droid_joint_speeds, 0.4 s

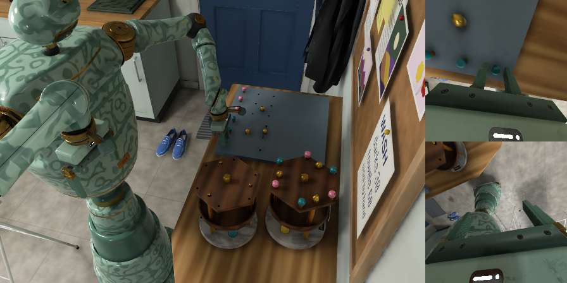R joints 118 54 -81 134 -102 124 -139, 273 -200 418, 0 0 -100, 0 -100 0, 110. L joints 70 68 -108 115 73 -67 87, 353 341 47, 14 3 -99, 15 -99 0, 34. Torso joints 469. Base. Camera 744 -541 1016, -32 63 -71, 91 41 -5

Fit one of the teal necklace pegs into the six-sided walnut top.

[0.00, 0.00, 0.00, 0.00, 0.00, 0.00, 0.00, 0.00, -0.01, -0.02, 0.00, -0.02, -0.01, 0.02, 0.00, 0.69, 0.000, 0.000, 0.000, 0.000]
